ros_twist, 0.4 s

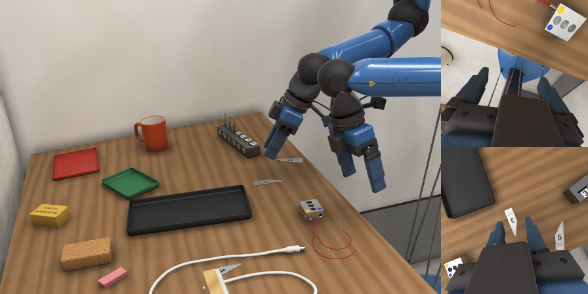R 523 -54 86, 50 -8 -86, -15 -99 0, 40. L 365 167 96, -22 4 -98, 29 -95 -10, 94. Base. Camera 680 1139 628, -3 -92 -40, -99 8 -11

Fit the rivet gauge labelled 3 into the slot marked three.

right_twist: {linear: {x: -0.006, y: 0.025, z: -0.096}, angular: {x: 0.00, y: -0.01, z: 0.49}}
right_gripper: {position: 0.040}
left_twist: {linear: {x: 0.000, y: 0.000, z: 0.000}, angular: {x: 0.00, y: 0.00, z: 0.00}}
left_gripper: {position: 0.094}
cmd_vel: {linear: {x: 0.000, y: 0.000}, angular: {z: 0.000}}
